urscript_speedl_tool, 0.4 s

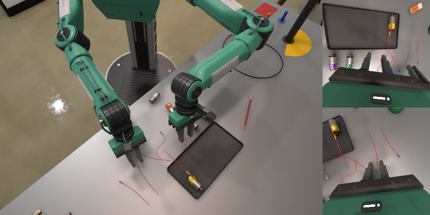R -88 768 231, 25 87 -42, -84 -2 -54, 20. L 85 723 307, 6 94 -34, -81 -16 -57, 31. Camera 814, 0 86 51, 100 0 0

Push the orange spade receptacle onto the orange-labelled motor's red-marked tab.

speedl(in_tool([0.000, 0.000, 0.000, 0.00, 0.00, 0.00]), a=5) # right
rq_move(208) # right
speedl(in_tool([-0.201, -0.084, -0.055, -0.20, -0.08, 0.10]), a=5) # left
rq_move(183) # left
